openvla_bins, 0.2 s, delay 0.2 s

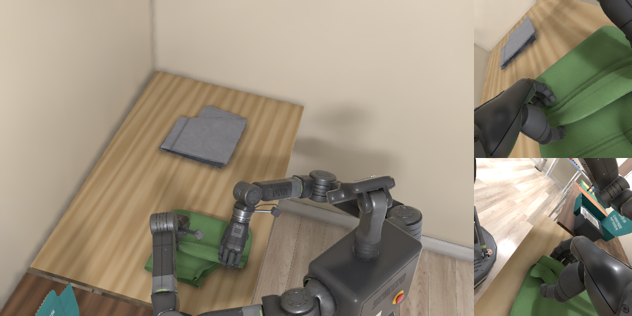R -1 324 1596, -10 73 67, -26 63 -73, 51, tips 15 14 124, 21 80 125, 4 80 126, -13 81 122, -28 83 109. L -187 268 1620, -10 73 68, -27 64 -72, 52, tips 15 -14 124, 21 -80 125, 4 -80 125, -13 -81 122, -28 -83 109. Base. Camera 1424, 9 -68 -73

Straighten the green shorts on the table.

127 131 128 123 127 128 137 128 128 128 128 128 128 128 128 128 128 128 128 128 128 128 128 131 127 123 127 129 137 128 128 128 128 128 128 128 128 128 128 128 128 128 128 128 128 128 128
